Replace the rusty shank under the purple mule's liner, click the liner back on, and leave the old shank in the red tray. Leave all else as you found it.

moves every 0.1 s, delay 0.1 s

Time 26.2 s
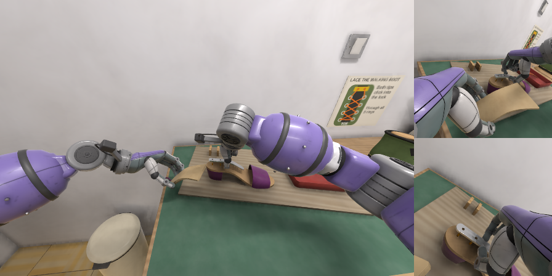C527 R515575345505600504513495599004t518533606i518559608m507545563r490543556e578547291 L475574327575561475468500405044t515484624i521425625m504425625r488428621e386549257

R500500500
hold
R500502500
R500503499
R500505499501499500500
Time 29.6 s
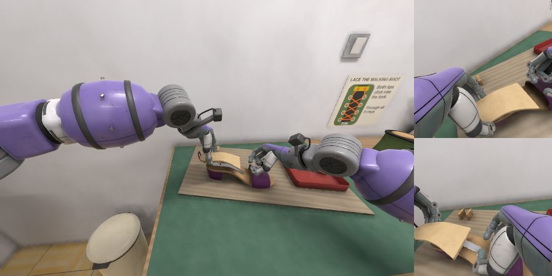C527 R534574338428569510513500599011t518529606i517565608m507544574r490540566e615553252 L505565344519598495484498401044t515484624i521425625m504425625r488428621e424520286

R505513499500500506500 L514506507502498510500t500479496i499512498m501506499
R502512500 L508511503
R500509500 L503511501
R499505500 L501509500501500500500
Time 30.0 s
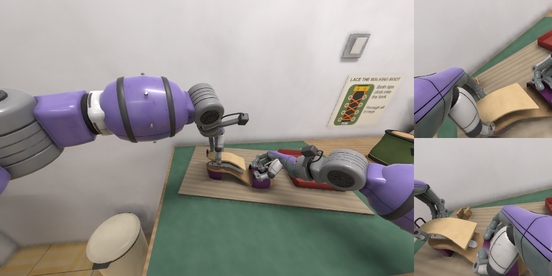C527 R536578338424564510513500599010t518529606i518565607m507544574r490540566e616553250 L509568346510599497486499401044t514484624i521425625m504425625r488428621e432519288

R499505499 L500505500
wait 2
R499504499499500500500
Ri499501501
Ri499501502
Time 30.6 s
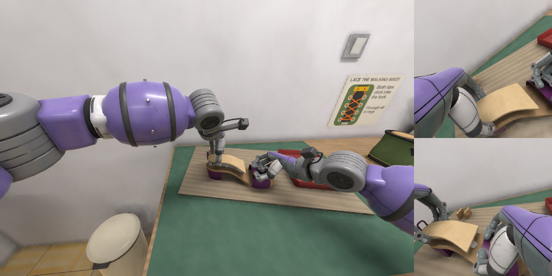C527 R536578338424564511513499599010t518529606i518565607m507544574r490540566e616553249 L509569346510600498486500401044t514484624i521425625m504425625r488428621e432520288

L500501500
Ri499501502 L500503500
L500505501
L499507501500499500500
Ri499502502 L499507500
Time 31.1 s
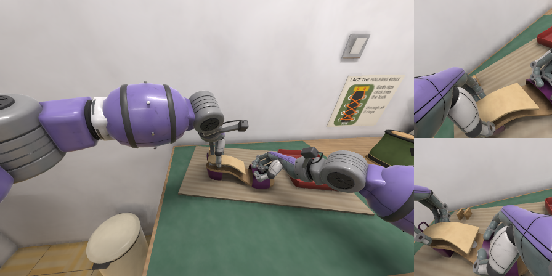C527 R536578338424564511513499599010t518529606i518564607m507544574r490540566e616553249 L509571346510600498487499401044t514484624i521425625m504425625r488428621e432521289

L500507500
L500506500
L501506500
L500505500
